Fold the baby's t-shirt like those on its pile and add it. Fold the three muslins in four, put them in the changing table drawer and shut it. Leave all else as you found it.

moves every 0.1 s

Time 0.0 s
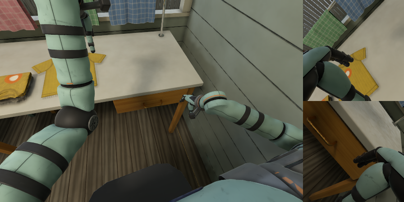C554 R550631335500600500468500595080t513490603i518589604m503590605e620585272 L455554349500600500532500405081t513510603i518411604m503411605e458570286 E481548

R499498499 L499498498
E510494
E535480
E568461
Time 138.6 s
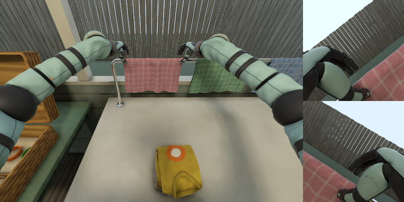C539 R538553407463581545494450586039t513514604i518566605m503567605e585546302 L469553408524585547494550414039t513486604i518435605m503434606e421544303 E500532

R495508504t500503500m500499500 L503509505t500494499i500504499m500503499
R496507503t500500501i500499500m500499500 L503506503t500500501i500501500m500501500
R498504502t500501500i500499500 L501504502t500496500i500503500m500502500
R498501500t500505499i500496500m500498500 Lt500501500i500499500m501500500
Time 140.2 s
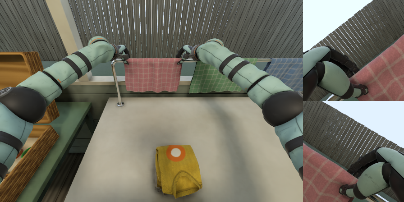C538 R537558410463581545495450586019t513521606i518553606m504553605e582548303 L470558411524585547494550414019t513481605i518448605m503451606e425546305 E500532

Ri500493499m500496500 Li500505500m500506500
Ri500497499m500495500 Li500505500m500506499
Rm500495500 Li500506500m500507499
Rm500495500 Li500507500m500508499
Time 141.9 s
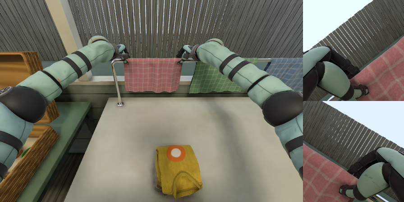C539 R537558410463581545494450586016t513521605i518551606m503548607e582548303 L470557411524585547494550414015t513482605i519453607m504455607e425545304 E500532

hold
hold
R500498496 L500499495
R501497496 L500498495
R501496495 L500497494
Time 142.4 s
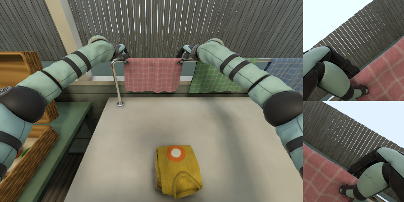C539 R537558410463581545494450586016t513521605i518551606m503548607e582548302 L470557410524585547494550414015t513482605i519453607m504455607e425545304 E500532

R501496494 L500497493
R501495493 L499496492
R502494493 L499495491
R502494492i500490497 L499495491i498513495
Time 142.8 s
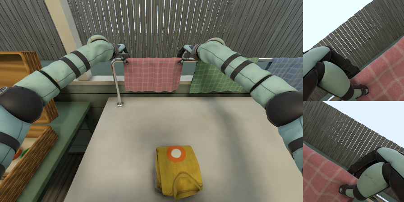C539 R537557409463582545494450587016t514521605i518551606m503548607e584547301 L470557409524585547494550414015t513481605i519453607m504455608e423545302 E500532

R502493491 L499494490
R502493491 L499493489
R502492490 L498493489
L498493488
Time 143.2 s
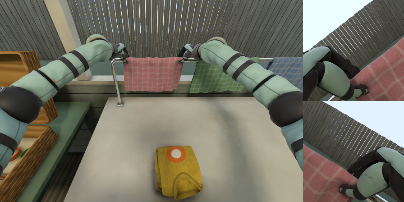C539 R537557408463582544495450587016t514522605i519552606m503549608e585547300 L470557408524585547494550414015t513481605i519452607m504454608e422545301 E500532

R501492490 L499493488
R501492490 L499493488
R500493491 L499495490
R500496494 L499500494t500492499i498507498
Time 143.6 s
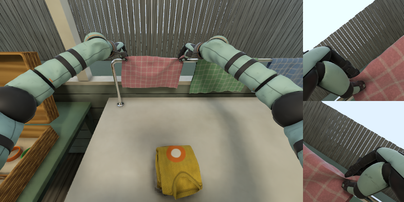C538 R538554407463581545495449586004t514531602i518545604m503551608e586547302 L469554407525584548494551414002t513472603i518461604m504455607e420544303 E500532

R500500498t500504499 L499503499t500493498i499504498
R501502501 Lt501491498i499505498m499506498
R501501501t500504499 L500499500t501489497
R501500499 L499498499i500505498m500504499
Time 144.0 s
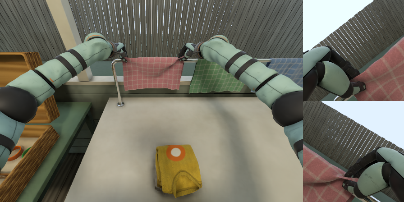C538 R538554407463581545494450586001t514531603i518545604m503543604e586547302 L469554407524585547494550414000t513474604i517462604m503462605e421545304 E500532

R501499499m500496499 L499497499t501488497i500506498
R501498499t500506499i499496499 L499497498
R501497498 L500497497t501487497
R501497497t500507498i499495498m501496498 L500496497i498507497
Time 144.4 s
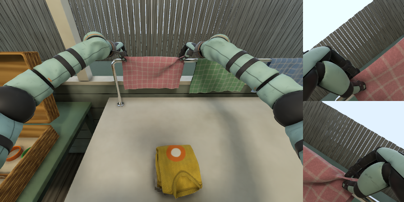C538 R539553407463581545495450586001t513530603i517545605m503542605e587546301 L469553407524585547494550414000t513474604i519461604m503461606e420544303 E500532

R501496497i500494498m501495498 L499496497
R501496496 L499496497t501487496
R500496496 L499496496
R501496497t500508498 L499496496
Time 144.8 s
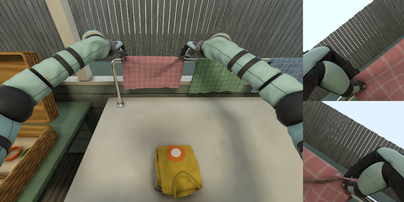C539 R539553406463581545494450586001t514530603i518544605m504542605e588546301 L469553406524585547494550414000t513473605i518461604m503461606e419544302 E500532

R501496497 L499496497
R501496497 L499496497
Ri499494498m500494498 L499496497
R500497497 Le502497500
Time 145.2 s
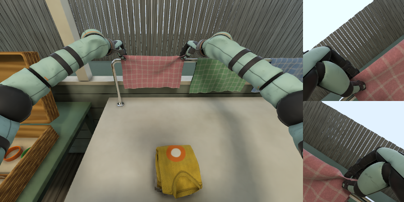C539 R540552406463581545495450586000t514530604i518544605m504542606e588546301 L468551405524585547494550414000t513473605i518461604m503461606e419543302 E500532

R500498497
Rt500509497i499493498m501494497
hold
Rt500510497
